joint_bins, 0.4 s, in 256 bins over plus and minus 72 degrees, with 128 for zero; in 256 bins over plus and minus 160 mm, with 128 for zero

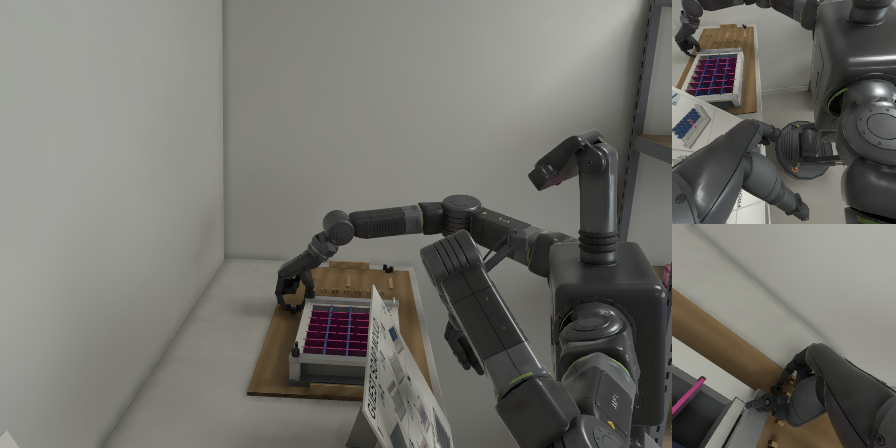R joints 106 39 -105 66 91 -49 16, 689 -265 37, 0 0 -100, 97 24 0, 20, tips 15 22 124, 15 71 125, 6 44 70, -10 40 62, -21 39 56. L joints 77 84 -31 131 147 -102 11, 178 262 201, -58 5 -81, -34 89 30, 96, tips 15 12 123, 21 -106 124, 4 -106 125, -13 -107 122, -28 -104 102. Torso joints 210. Base. Camera 201 1240 659, 24 -94 -25, -97 -26 4

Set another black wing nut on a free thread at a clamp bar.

140 138 133 140 138 116 114 13 127 125 128 127 132 129 128 128 126 128 129 126 128 129 126 128 128 128 128 128 128 128 255 128 128 128 128 128 128 128 128 128 128 128 128 128 128 128 128 128 128 128
